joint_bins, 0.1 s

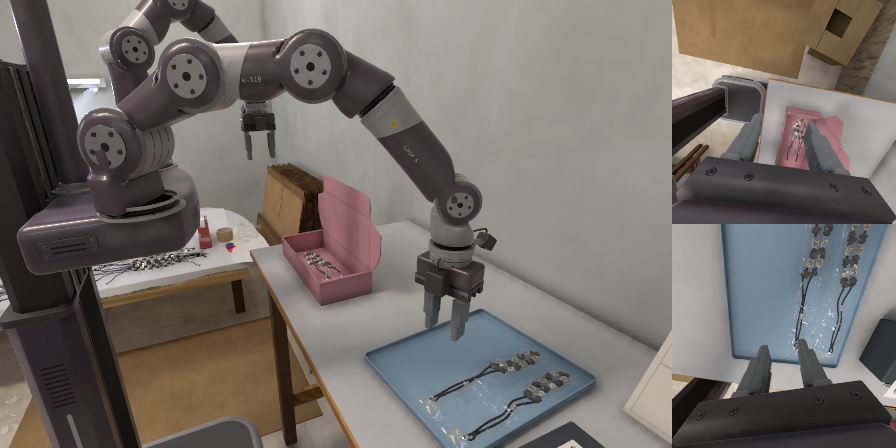R joints 29 56 19 65 1 40 129, 494 -425 118, 0 1 -100, 36 -93 -2, 38. L joints 22 0 33 103 0 44 -112, 367 312 313, -1 0 -100, 100 0 -1, 58. Torso joints 771. Base. Camera 123 -860 503, 36 87 -34, 92 -39 -3

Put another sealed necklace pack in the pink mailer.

133 136 123 119 128 134 143 103 128 128 128 128 128 128 128 158 128 128 128 128
